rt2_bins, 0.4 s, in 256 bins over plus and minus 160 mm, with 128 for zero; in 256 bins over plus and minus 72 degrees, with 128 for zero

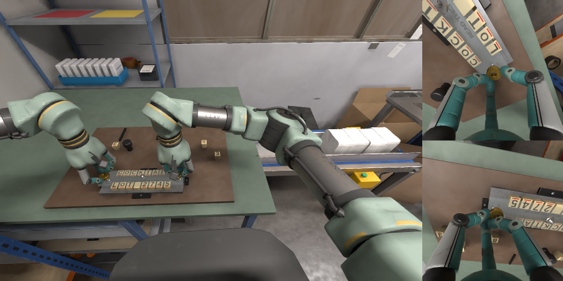R 424 81 971, 0 -1 -100, 39 92 -1, 10, tips 0 -13 147, -10 2 137, -9 -12 142. L 435 326 970, 1 1 -100, -99 12 -1, 18, tips 0 24 146, 2 -14 143, -9 -10 143. Base. Head -3 45. Camera 109 -3 1430, 70 -4 -71, -6 -100 0

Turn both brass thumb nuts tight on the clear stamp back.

0 128 128 128 128 128 128 213 128 128 128 128 128 128 128 128 128 128 128 128 128 128 137 219 129 138 131 126 112 130 126 124 129 128 128 128 128 128
